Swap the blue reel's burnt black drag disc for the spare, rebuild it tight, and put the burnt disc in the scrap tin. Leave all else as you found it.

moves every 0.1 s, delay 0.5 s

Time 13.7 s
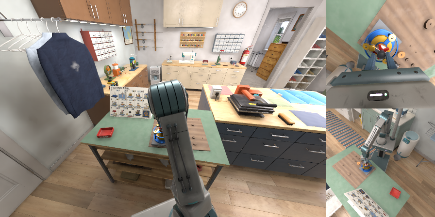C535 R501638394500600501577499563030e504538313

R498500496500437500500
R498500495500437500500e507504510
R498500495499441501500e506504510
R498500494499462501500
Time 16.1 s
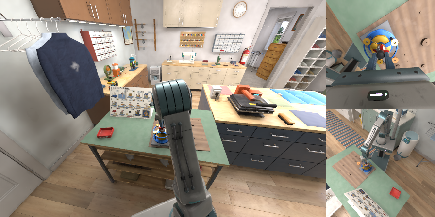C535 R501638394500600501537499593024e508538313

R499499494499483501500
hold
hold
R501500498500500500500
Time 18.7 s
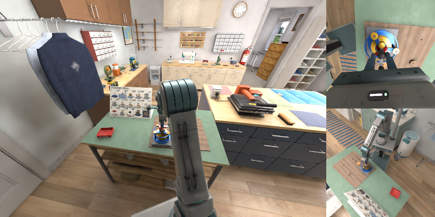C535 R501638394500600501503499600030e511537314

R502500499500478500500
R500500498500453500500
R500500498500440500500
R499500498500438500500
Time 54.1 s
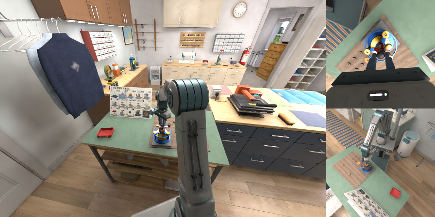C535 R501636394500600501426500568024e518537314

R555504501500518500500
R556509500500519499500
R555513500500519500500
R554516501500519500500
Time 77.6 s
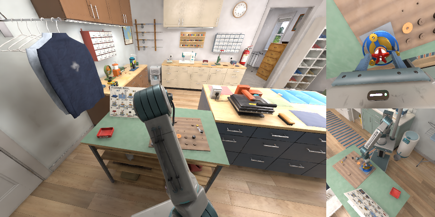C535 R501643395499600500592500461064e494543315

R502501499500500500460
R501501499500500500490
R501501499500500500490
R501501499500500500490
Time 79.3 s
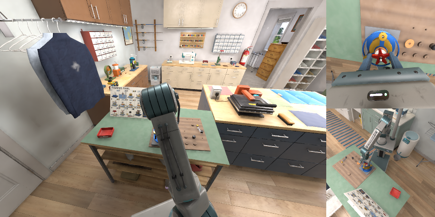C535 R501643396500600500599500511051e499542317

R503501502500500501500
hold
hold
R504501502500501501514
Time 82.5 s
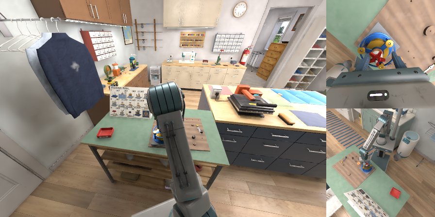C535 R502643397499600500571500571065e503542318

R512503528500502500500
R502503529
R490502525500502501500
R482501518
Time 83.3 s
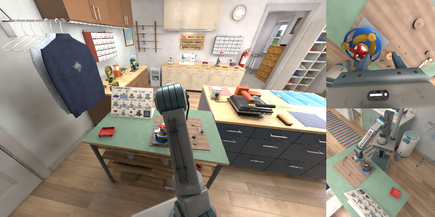C534 R517642408500600499574500568065e511545330

R491498468500501500500
R504499472
R514501477499501501500
R522501482499502501500
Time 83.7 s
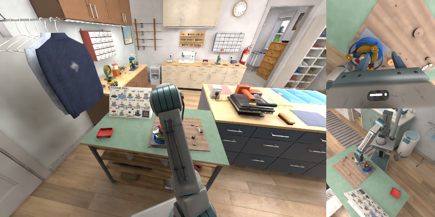C535 R506643408499600499575501566064e503547325

R528500491
R529501500500501500500
R526501510500501500500e499508514
R521501518e496512519
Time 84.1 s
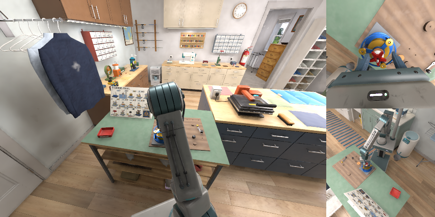C535 R502642398500600501576500565065e504542320

R512501524500502500500e495516523
R503501525
R491500522
R482500517500501500500
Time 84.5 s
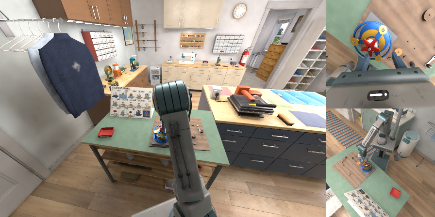C535 R512642395499600500577500563065e509539318

R475499505500502500500
R475499497
R482499493500501500500
R491500491
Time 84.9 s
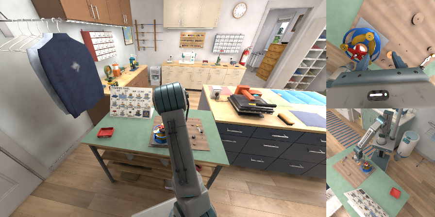C535 R515643404499600499579501562065e507544323

R498500495
R502500497
hold
R500500496
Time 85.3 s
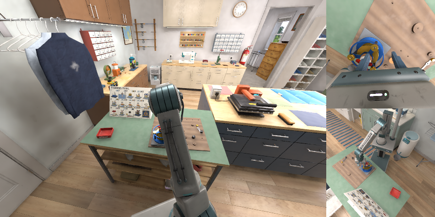C535 R506643407500600500580500560064e503546324

R493501491
R487500483
R489500475500501500500
R498500471
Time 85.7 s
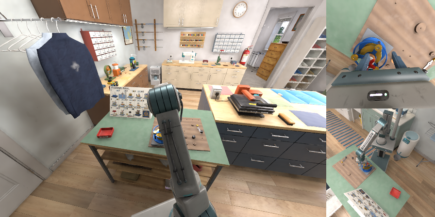C535 R505642406500600500580500560065e502546324

R509500473499501500500
R518500478499501500500
R525500487500502500500
R528500496
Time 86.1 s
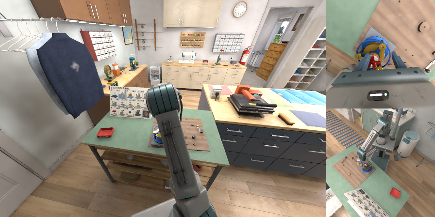C535 R502642402500600500580500559065e502544322

R527500506500501500500
R523501515499501500500
R515501522
R506501525500502500500
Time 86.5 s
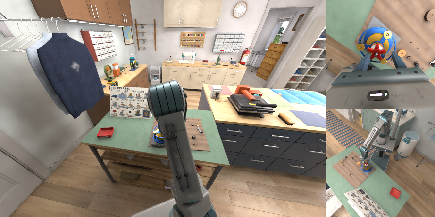C535 R505642393500600500581500558065e504539315

R494501524
R484500519501502500500
R478500512
R475501503500501500500e483512509
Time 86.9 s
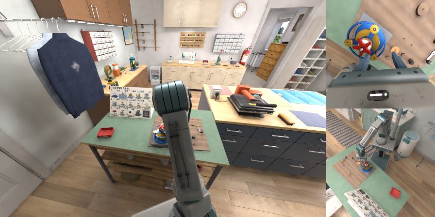C535 R515642397500600499583501556065e507540317

R475500492500501500500
R478500483500502500500
R486500476
R494500473
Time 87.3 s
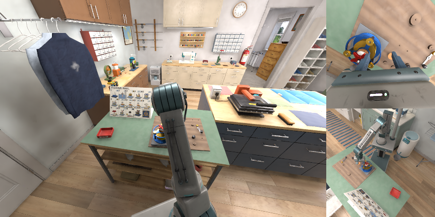C535 R513642405500600500584500555065e506545324

R498501476500501500500
R499501483
R499502491
R501501496
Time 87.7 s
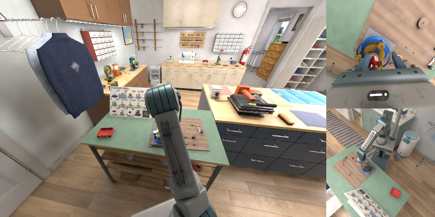C535 R502642402500600500585500553065e501545322

hold
R501500499
hold
R501501499500497501500
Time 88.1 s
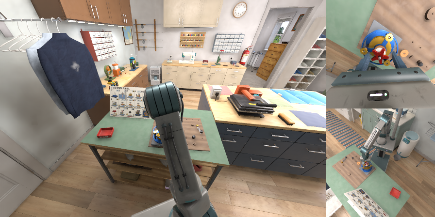C535 R501642395500600500585500552065e501541316

R502501499500494501500
R502500499500495500500
R501500499500498500460
R500500499500500500460
R501500499500500500460
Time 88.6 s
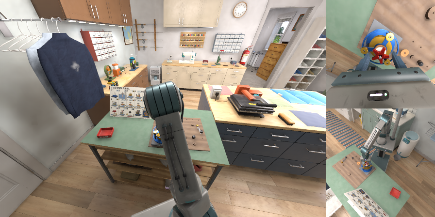C535 R501642394500600500585500552065e501540315

R502501499500500500490
R502501499501497500490
R502500500501480500490
R502500500501460500500
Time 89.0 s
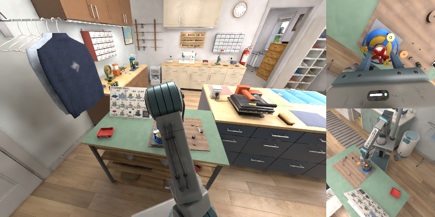C535 R501642394500600499582501557056e502540315

R502498501500449500500
R502496501500451501500
R502496500501469501500
R502498500501488500500
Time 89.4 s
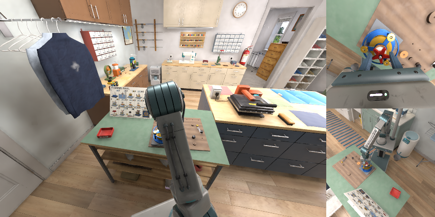C535 R501642394500600500580500560051e502540315

hold
R501501500500500500500
hold
hold
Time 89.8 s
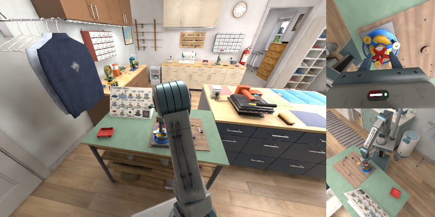C535 R501641395499600499527501596051e507539316

R502495499
R502488499
R504479499
R508477497
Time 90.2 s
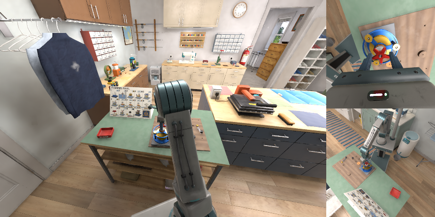C535 R501641395499600500522501598051e508539316

R522487494500504500500e502500500
R536500490500509500500
R547511488500513500500
R553515487500515499500
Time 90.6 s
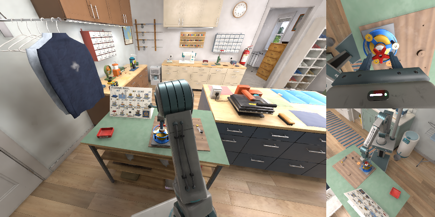C535 R501638395499600500522500598051e509538315

R553519486500516500500
R552520486500516500500
R552521487500516500500
R553521487500516499500
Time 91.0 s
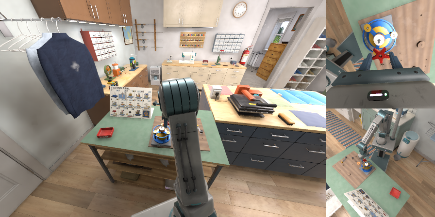C535 R509633393499600500528500596051e511536311

R552523487500516500500
R550524487500515500500
R546524488500514500500
R540522489500513499500
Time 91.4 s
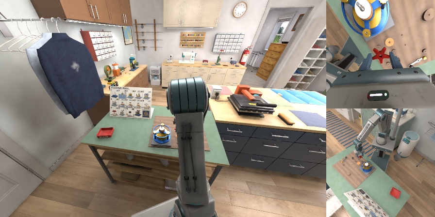C535 R532641387499600500550500586051e517535311

R528518492500510500500e505513521
R516513495500506500500
R507507498
hold
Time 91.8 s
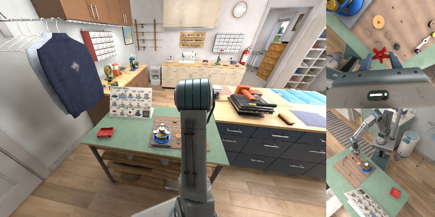C535 R553651381499600500568500573051e523537316

hold
R500501499
hold
hold
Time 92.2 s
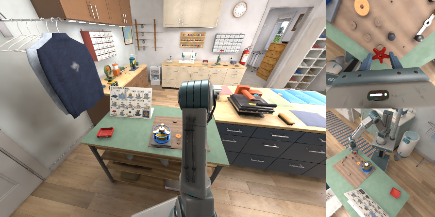C535 R563657379500600500576501564051e527540321

R501501499
hold
hold
R500501499
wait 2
R500507499
R499514499
R499521499
R500523499
R500521499
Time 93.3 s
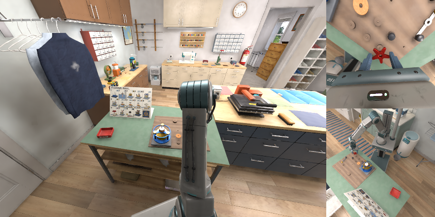C535 R563658379500600500576500564051e527541322

R500517499
R501512499
R501507499
R501504499
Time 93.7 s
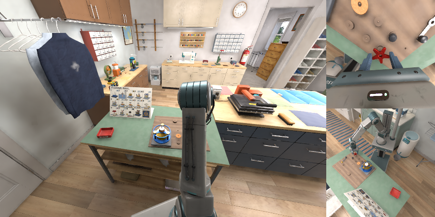C535 R562662379500600500576500565051e527542324

hold
hold
R500501499
hold
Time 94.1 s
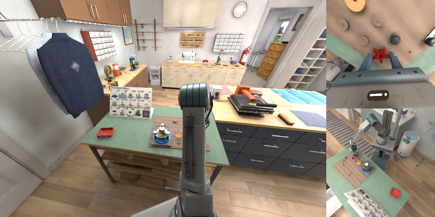C535 R562669379500600500576500565051e528546328

hold
R501501499
R501501499500500500514
R501501499500500500513
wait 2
R501498499
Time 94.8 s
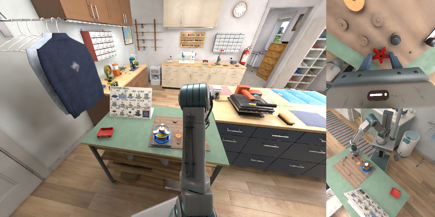C535 R562670379500600500576500565051e529546329

R501494499
R498487500
R491479502
R481472504
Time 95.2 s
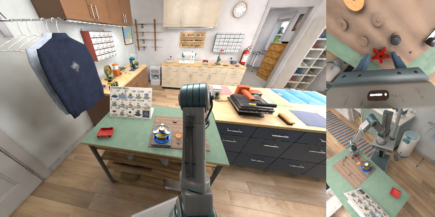C535 R562670379500600500576500565064e529546329

R469469506
R461469508500500500488
R457470510
R455472510
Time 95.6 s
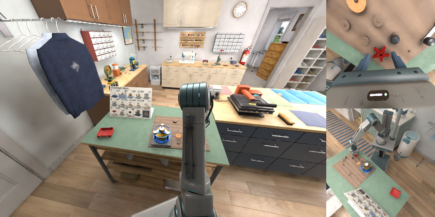C535 R562667379500600500576500565064e528545327

R454473510
R453474510
R453475511
R452477511
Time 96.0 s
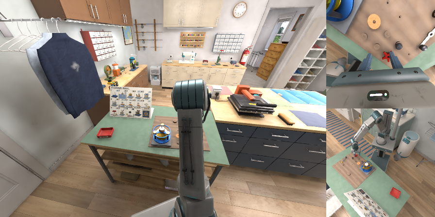C535 R549654382500600500576500564052e522539319

R452479510e478506504
R453481510
R455486509
R463492508
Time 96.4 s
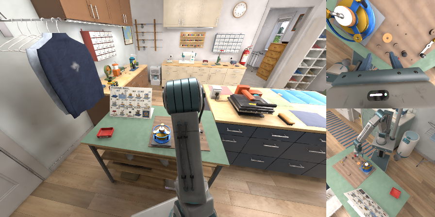C535 R529642387500600500576500564052e515536313

R476500505
R488505502
R496505500
hold
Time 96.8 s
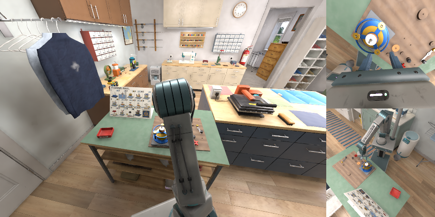C535 R512634392500600500576500564052e508536311

hold
hold
hold
R502500499
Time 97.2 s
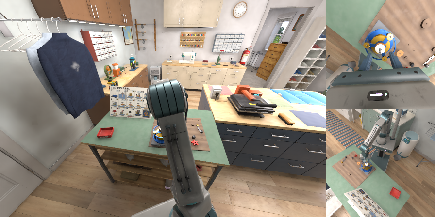C535 R501634395500600500576500564052e504538312

R502499499
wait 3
R501507499
R501515499
R501525499
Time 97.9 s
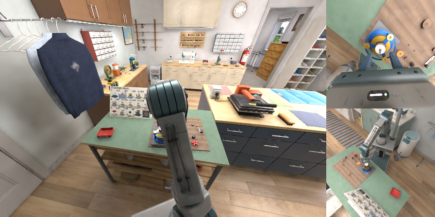C535 R501634395500600500576500564052e504538312

R501531499
R501530498
R500524498
R500516498
R501510499
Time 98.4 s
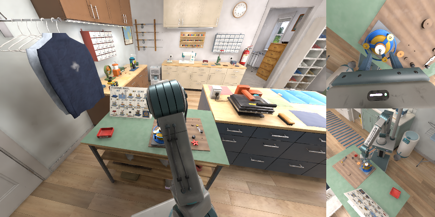C535 R501636395500600500576500564052e503539313

hold
R501502499
hold
R501500499500500500484
